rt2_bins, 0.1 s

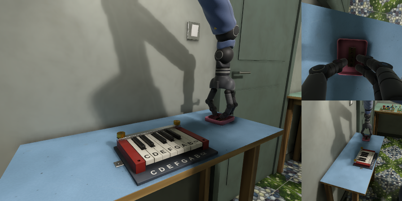R 67 -797 841, 0 0 -100, -30 95 0, 23, tips 0 -23 176, 15 22 178, -15 22 178. Base. Camera 608 -241 1047, -33 -92 -20, -94 34 -1

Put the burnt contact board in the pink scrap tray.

0 128 128 141 128 128 128 216 128 128 128 128 128 128 128 128 128 128 128 128
